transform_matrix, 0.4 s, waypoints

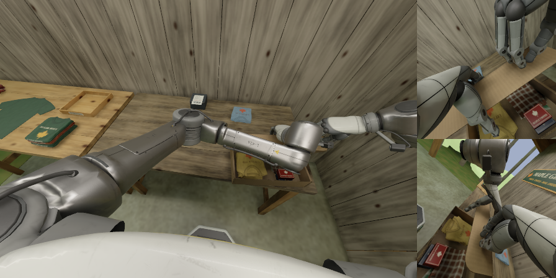R 534 -363 285, 17 20 -97, 8 97 21, 5, tips 17 40 135, 25 60 136, 7 62 137, -11 60 131. L 528 -248 235, 3 -9 -100, -100 -2 -3, 103, tips 9 8 133, 25 -111 135, 6 -110 135, -11 -112 131. Base. Head 9 52. Camera 130 8 734, 61 9 -79, 15 -99 0
right matrix: -0.982 0.082 0.170 0.534 0.115 0.974 0.196 -0.363 -0.150 0.213 -0.966 0.285; gripper: 0.005; thumb: 0.017 0.040 0.135; index: 0.025 0.060 0.136; middle: 0.007 0.062 0.137; ring: -0.011 0.060 0.131
left matrix: 0.021 -0.999 0.031 0.528 -0.996 -0.024 -0.091 -0.248 0.091 -0.029 -0.995 0.235; gripper: 0.103; thumb: 0.009 0.008 0.133; index: 0.025 -0.111 0.135; middle: 0.006 -0.110 0.135; ring: -0.011 -0.112 0.131
base: 0.000 0.000 0.000
head: 0.150 0.900

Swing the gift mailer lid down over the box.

right matrix: -0.982 0.081 0.169 0.535 0.115 0.974 0.198 -0.371 -0.149 0.214 -0.965 0.310; gripper: 0.004; middle: 0.007 0.061 0.136; ring: -0.011 0.061 0.131
left matrix: 0.030 -0.999 0.011 0.532 -0.995 -0.031 -0.092 -0.248 0.092 -0.008 -0.996 0.239; gripper: 0.099; thumb: 0.009 0.009 0.134; index: 0.025 -0.109 0.136; middle: 0.008 -0.106 0.136; ring: -0.011 -0.111 0.131
